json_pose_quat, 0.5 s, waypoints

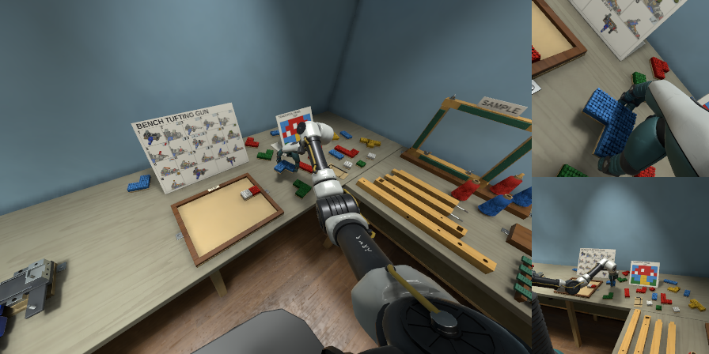R 640 -428 79, 0 0 -100, 89 46 0, 74, tips 15 2 124, 23 91 125, 6 91 125, -10 41 58, -21 40 53. Base. Head -26 38. Camera 124 -42 600, 64 -34 -69, -43 -90 5
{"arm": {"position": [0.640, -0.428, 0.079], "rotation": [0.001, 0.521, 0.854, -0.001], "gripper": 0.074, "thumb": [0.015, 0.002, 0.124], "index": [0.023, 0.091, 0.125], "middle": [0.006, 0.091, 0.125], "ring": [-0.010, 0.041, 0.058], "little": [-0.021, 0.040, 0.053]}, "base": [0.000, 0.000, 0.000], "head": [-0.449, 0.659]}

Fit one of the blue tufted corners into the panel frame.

{"arm": {"position": [0.612, -0.407, 0.079], "rotation": [0.001, 0.365, 0.931, 0.002], "gripper": 0.059, "thumb": [0.015, 0.017, 0.125], "index": [0.023, 0.083, 0.126], "middle": [0.007, 0.082, 0.124], "ring": [-0.010, 0.043, 0.056], "little": [-0.022, 0.041, 0.051]}}
